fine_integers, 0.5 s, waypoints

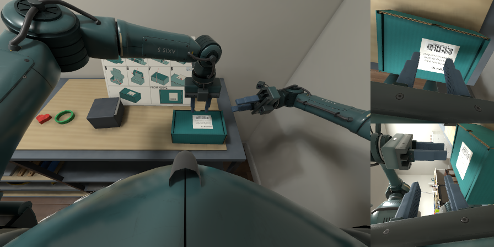R 459 -185 160, -17 98 -4, 27 1 -96, 40. L 467 -55 135, 0 0 -100, -2 -100 0, 40. Base. Head 0 52. Camera 104 -1 509, 62 0 -79, 0 -100 0
45928,-18527,15952,-15730,-3589,-759,4000,46715,-5479,13484,31394,-348,63,4000,0,0,0,-4,9062

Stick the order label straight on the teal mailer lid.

45948,-18452,15950,-15738,-3586,-746,4000,45435,5284,17678,31365,-334,28,4000,-1,13,1,-4,9062
